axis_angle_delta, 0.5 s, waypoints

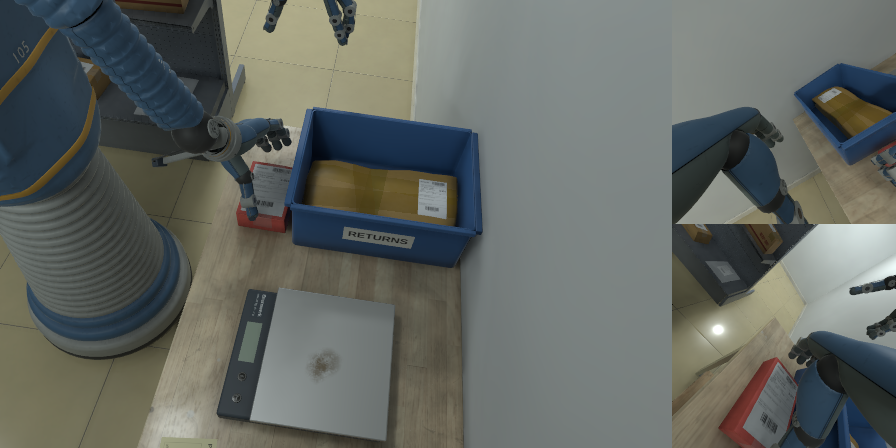R 671 -64 82, 40 -4 -91, -2 100 -6, 154, tips 27 -37 184, 37 186 185, 7 187 186, -22 188 180. L 722 256 289, 0 0 -100, -100 0 0, 154, tips 26 17 196, 37 -167 198, 7 -168 200, -22 -169 194. Camera 880 -806 1016, -1 57 -82, 99 13 7

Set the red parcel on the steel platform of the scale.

right position: 0.9 -0.8 -4.3; rotation: 0.04 -0.26 -0.96 2.1; thumb: 0.0 0.6 0.4; index: 0.0 -1.0 0.8; middle: 0.0 -1.0 0.8; ring: 0.0 -1.0 0.8
left position: 0.0 -0.1 0.0; rotation: 0.66 0.63 -0.41 0.1
